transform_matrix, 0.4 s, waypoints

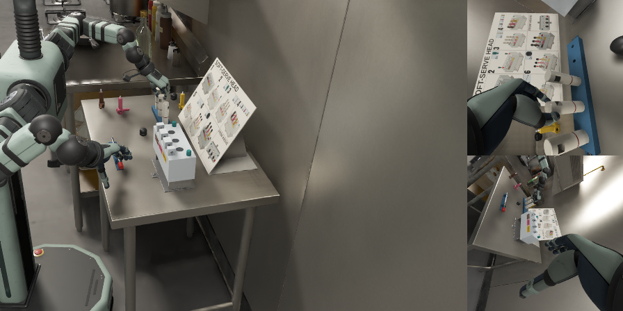R 344 -381 1133, 33 16 -93, 31 91 27, 81, tips 13 -10 103, 18 89 104, 3 90 105, -11 90 102. L 434 375 959, 16 27 -95, -88 48 -1, 11, tips 13 -21 105, 13 -53 105, 5 -36 61, -8 -34 54. Base. Camera 501 -1496 1954, 11 82 -56, 99 -6 10
right matrix: -0.892 0.306 0.332 0.344 0.373 0.914 0.159 -0.381 -0.255 0.266 -0.930 1.133; gripper: 0.081; thumb: 0.013 -0.010 0.103; index: 0.018 0.089 0.104; middle: 0.003 0.090 0.105; ring: -0.011 0.090 0.102
left matrix: -0.449 -0.879 0.163 0.434 -0.835 0.477 0.275 0.375 -0.319 -0.013 -0.948 0.959; gripper: 0.011; thumb: 0.013 -0.021 0.105; index: 0.013 -0.053 0.105; middle: 0.005 -0.036 0.061; ring: -0.008 -0.034 0.054
base: 0.000 0.000 0.000

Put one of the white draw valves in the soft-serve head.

right matrix: -0.892 0.307 0.332 0.344 0.373 0.914 0.159 -0.381 -0.254 0.266 -0.930 1.133
left matrix: -0.448 -0.879 0.163 0.434 -0.835 0.477 0.275 0.376 -0.319 -0.013 -0.948 0.969; gripper: 0.000; thumb: 0.014 -0.039 0.099; index: 0.016 -0.036 0.099; middle: 0.005 -0.036 0.057; ring: -0.008 -0.034 0.051
